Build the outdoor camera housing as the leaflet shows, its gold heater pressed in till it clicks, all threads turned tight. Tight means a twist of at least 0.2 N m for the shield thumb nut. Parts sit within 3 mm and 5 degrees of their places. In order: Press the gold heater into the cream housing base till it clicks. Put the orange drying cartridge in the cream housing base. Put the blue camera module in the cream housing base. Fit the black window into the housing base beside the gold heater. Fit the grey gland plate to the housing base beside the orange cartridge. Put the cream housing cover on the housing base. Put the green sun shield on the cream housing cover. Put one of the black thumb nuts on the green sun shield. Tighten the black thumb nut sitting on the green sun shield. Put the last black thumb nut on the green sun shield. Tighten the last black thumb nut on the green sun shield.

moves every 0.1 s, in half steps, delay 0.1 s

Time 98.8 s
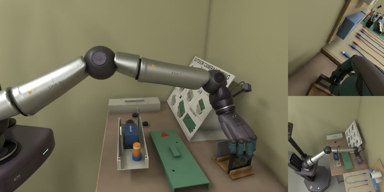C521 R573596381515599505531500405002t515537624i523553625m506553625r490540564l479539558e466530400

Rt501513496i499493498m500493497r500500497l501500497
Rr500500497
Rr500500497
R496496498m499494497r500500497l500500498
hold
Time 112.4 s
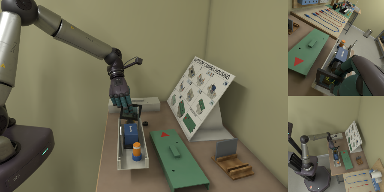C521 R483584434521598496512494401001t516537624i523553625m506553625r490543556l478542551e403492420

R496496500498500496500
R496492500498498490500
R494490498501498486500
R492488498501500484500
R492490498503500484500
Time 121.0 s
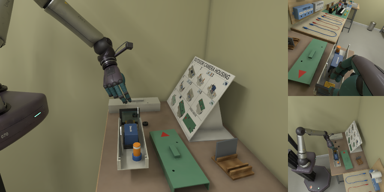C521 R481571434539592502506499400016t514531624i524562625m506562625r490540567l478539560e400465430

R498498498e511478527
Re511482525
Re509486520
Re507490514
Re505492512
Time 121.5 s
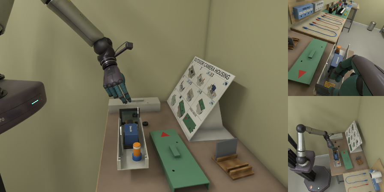C521 R481571434539592502506499400016t514531624i524562625m506562625r490540567l478539560e402461435

R498496498
hold
hold
hold
hold
R494498496 B502502500
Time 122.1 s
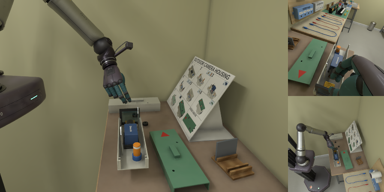C521 R481571434539592502506499400016t514531624i524562625m506562625r490540567l478539560e403460436

R490498492 B503504500
R487498487 B505506500
R483498483 B506508500
R479498479 B508509500
R475500477 B509510500
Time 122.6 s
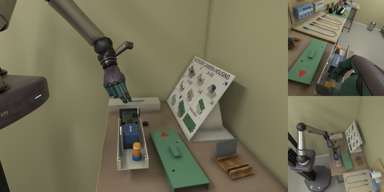C521 R482571434539592502506499400016t514531624i524562625m506562625r490540567l478539560e404459438

R473498475 B510511500
R469498473 B510512500
R469498473 B510512500
R469498473 B509512500
R471498473 B509511500
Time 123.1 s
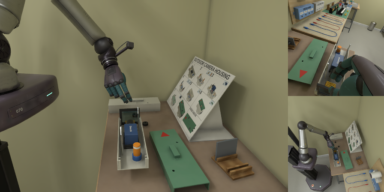C521 R482571435539592502506500400016t514531624i524562625m506562625r490540567l478539560e406456441

R473498477 B508510500
R477500479 B507508500
R481500483 B505506500
R485498487 B504505500
R490498490
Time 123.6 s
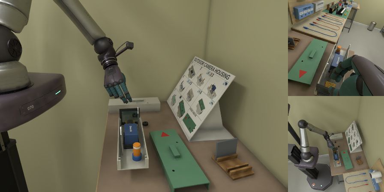C521 R482571434539592502506500400016t514531624i524562625m506562625r490540567l478539560e408454443

hold
hold
hold
hold
hold
R502480496500480504500t501495500i500505500m500506500
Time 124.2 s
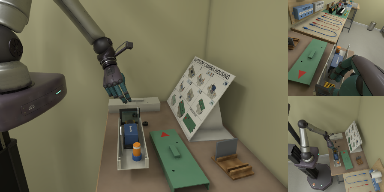C521 R481571434539592502506499400016t514531624i524562625m506562625r490540567l478539560e408454443

R508462492500458508500
R517450487500438510500
R527454481499430512500t500498500i500502500m500501500
R539466480497426512500
R549478476495424512500
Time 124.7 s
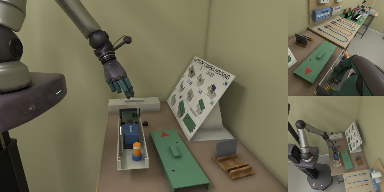C521 R484565433532594512534500406026t515526624i524567625m507568625r490540567l478539560e406446434

R557490473494424510500
R563500469492424510500
R570508467492424508500
R576514467492424508500
R578520465490424508500
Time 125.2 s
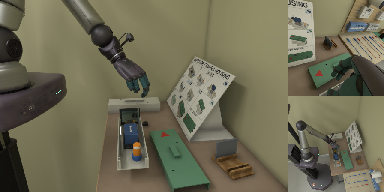C521 R495563428515597521578501437027t515526624i524568625m507568625r490540567l478539560e412442428

R578520465490424508500e567564569
R578522463488424505500e577574570
R578520465488424503500e592576554
R578520465488424501500e603570529
R578520465488424499500e610562507
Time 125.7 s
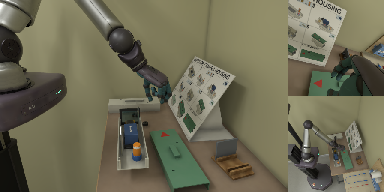C521 R511567421499599516599503487027t515526624i524568625m507568625r490540567l478539560e427453439

R578522465488424499500e613558491
R576522467488424497500e611556479
R576522467488424495500e606556469
R574522467488424495500e600558462
R574520467490424494500e596558456
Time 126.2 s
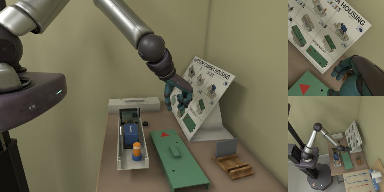C521 R527572414493600505591504540027t515526624i524568625m507568625r490540567l478539560e450466437

R572520467490424494500e592560452
R572520467492424492500e588562448
R572522465492424490500
R572522465493424488500
R572522465495424488500
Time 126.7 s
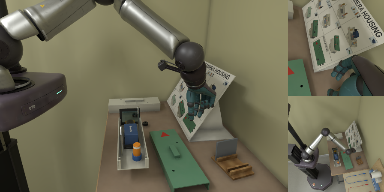C521 R543577407498600494557506582027t515526624i524568625m507568625r490540567l478539560e469478427

R570522467495424488500
R570522465497424488500
R568524467497424486500
R564526467499426486500
R551530472501432488500
